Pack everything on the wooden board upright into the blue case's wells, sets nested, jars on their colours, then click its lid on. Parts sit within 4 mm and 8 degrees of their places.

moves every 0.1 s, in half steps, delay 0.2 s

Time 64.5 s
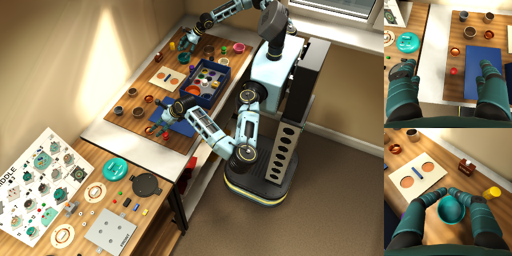C555 R462803601432571482474500597000t519492631i519508631m481553631r481447632e573741622 L446777453444579524539500592112t519566631i519434631m481434631r481566631e530749386

hold
hold
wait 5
R503500499
hold
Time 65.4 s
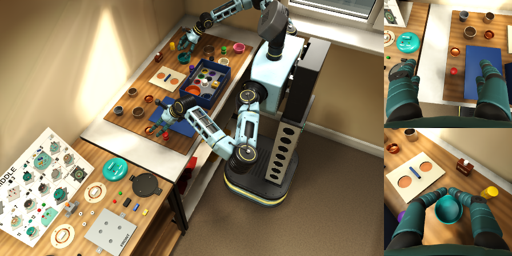C555 R462803602432571482475500597000t519492631i519508631m481553631r481447632e573742622 L446777453444579524539500592112t519566631i519434631m481434631r481566631e529749386

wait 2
R500518500
R500538500
R500552500
R502550501
R502542501
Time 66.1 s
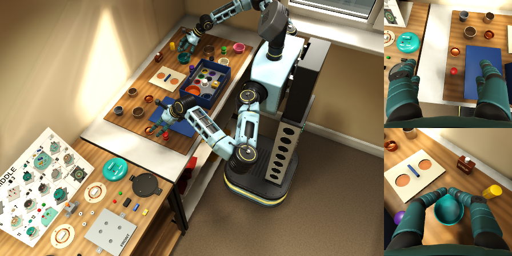C555 R462807602432571482474500597000t519492631i519508631m481553631r481447632e572743622 L446777453444579524539500592112t519566631i519434631m481434631r481566631e529749386

R502532501
R502518501
R503508499
hold
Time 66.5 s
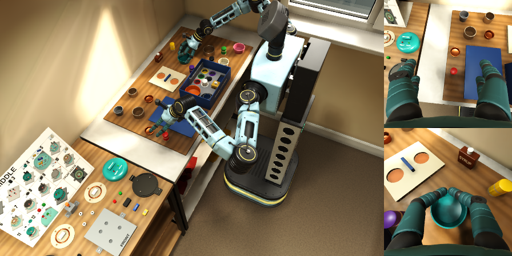C555 R462815602432571482475500597000t519492631i519508631m481553631r481447632e570746622 L446777453444579524539500592112t519566631i519434631m481434631r481566631e530749386

hold
hold
Rm500493501r500507501
hold
Rm500493501
